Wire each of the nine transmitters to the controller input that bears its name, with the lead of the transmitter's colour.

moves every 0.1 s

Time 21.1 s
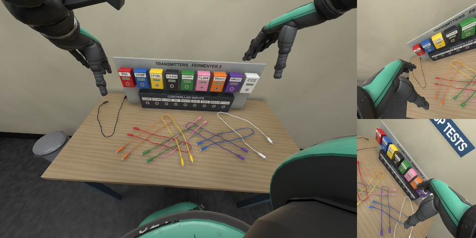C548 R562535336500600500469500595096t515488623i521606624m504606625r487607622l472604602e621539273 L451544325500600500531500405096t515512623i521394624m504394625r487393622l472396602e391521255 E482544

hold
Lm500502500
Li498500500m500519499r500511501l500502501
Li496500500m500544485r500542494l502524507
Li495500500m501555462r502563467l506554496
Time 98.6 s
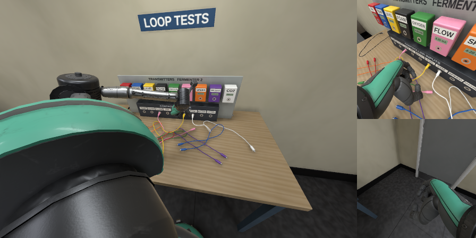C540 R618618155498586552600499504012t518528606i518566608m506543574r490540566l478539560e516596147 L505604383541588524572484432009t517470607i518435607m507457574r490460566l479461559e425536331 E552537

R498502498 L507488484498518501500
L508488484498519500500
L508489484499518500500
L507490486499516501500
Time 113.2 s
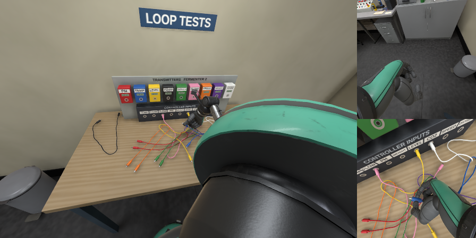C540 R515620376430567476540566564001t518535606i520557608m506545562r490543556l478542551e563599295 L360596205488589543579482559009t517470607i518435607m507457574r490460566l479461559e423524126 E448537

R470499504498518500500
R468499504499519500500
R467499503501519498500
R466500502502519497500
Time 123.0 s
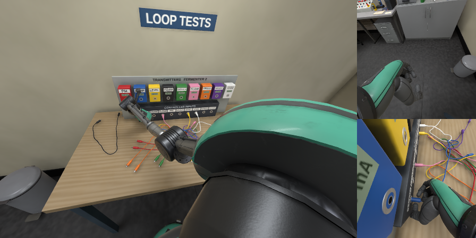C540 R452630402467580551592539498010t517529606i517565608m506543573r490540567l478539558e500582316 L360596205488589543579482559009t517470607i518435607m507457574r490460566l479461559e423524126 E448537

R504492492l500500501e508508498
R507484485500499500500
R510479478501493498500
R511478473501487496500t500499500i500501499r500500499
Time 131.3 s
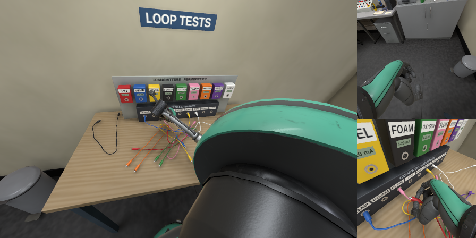C540 R488619392468589532581508559001t518535606i519556608m506545562r490543556l478542550e550595312 L360596205488589543579482559009t517470607i518435607m507457574r490460566l479461559e423524126 E448537

R518503514498519501500i501492496
R516504513498518501500
R515506511498518501500
R513509511498519501500
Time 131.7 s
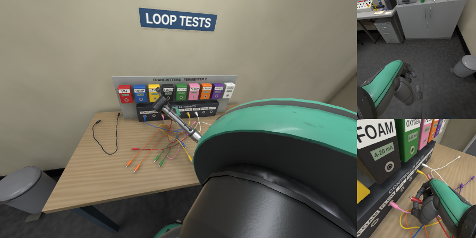C540 R495621397475590537593511535001t518535606i518556608m506545562r490543556l478542550e544595313 L360596205488589543579482559009t517470607i518435607m507457574r490460566l479461559e423524126 E448537

R510511511498518501500
R506515511499514501500
R503517513499510501500
R500516514
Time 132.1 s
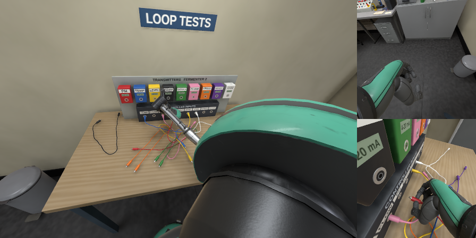C540 R499627402482590539598513514001t518535606i518556608m506545562r490543556l478542550e536594315 L360596205488589543579482559009t517470607i518435607m507457574r490460566l479461559e423524126 E448537

R498512513500502500500t501510495i502490494
R498506508t501512494i502489493
R499501503t501511495i502490494
Rt501508496i501492495
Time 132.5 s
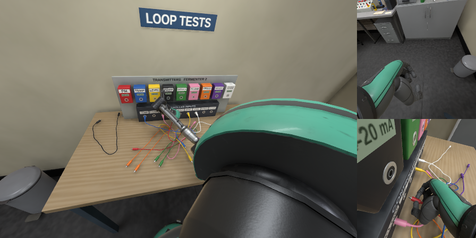C540 R498631406483590540598513512000t518535606i518556608m506545562r490543556l478542550e533593317 L360596205488589543579482559009t517470607i518435607m507457574r490460566l479461559e423524126 E448537

Ri502492495
R501500500500499500500
R500501502499496500500
R500501505498494499500
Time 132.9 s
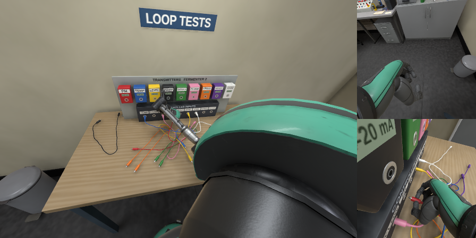C540 R498631406482590539598513515001t518535606i519556608m506545562r490543556l478542550e534593317 L360596205488589543579482559009t517470607i518435607m507457574r490460566l479461559e423524126 E448537

R500501506498494499500
R499500506
R499500505
R499499505
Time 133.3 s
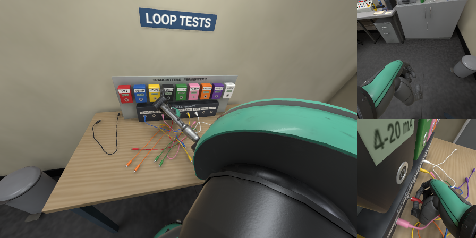C540 R498631408481591536597513520001t518535606i519556608m506545562r490543556l478542550e533591318 L360596205488589543579482559009t517470607i518435607m507457574r490460566l479461559e423524126 E448537

R499499506
R499499506
Rt502509496i501491495
Rt502511495i501489494
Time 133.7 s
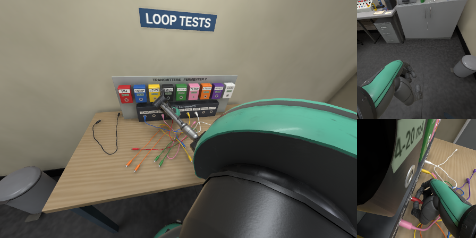C540 R497631410481591536597513520001t517535606i519556608m506545562r490543556l478542550e532591320 L360596205488589543579482559009t517470607i518435607m507457574r490460566l479461559e423524127 E448537

Rt503512493i502488492
Rt503514492i503486491
R500500502501500500500t504517490i504484489
R500499502504500501500
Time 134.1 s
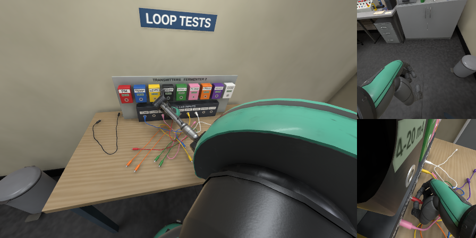C540 R497631410481591536597512520000t517535606i519556608m506545562r490543556l478542550e532591319 L360596205488589543579482559009t517470607i518435607m507457574r490460566l479461559e423524126 E448537

R499498503507500502500
R499497504508501502500
R498497505506501501500
R497497506
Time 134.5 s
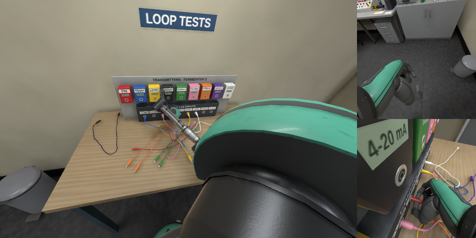C540 R497631411480587545597512520000t518535606i518556608m506545562r490543556l478542550e534592318 L360596205488589543579482559009t517470607i518435607m507457574r490460566l479461559e423524126 E448537

R497497506
R497497506501500501500
R497497507
hold
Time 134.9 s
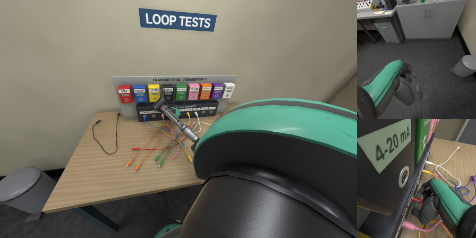C540 R496631412479587545597513520000t517536606i518557609m506545562r490543556l478542550e533592319 L360596205488589544579482559009t517470607i518435607m507457574r490460566l479461559e423524127 E448537

R497498506
hold
hold
R499498502t504514492i504484489e503498502
R500499499t504511495i503487492e506500501
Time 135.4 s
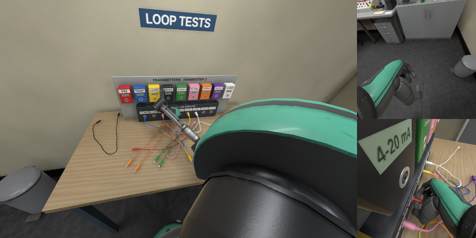C540 R496631413479587545597513520000t517536605i518557609m506545562r490543556l478542550e533592319 L360596205488589543579482559009t517470607i518435607m507457574r490460566l479461559e423524127 E448537

R500499497t503508496i502489493
R500499496t503507498i502491495
R500499495t502505498i502493496
R500499494t501505498
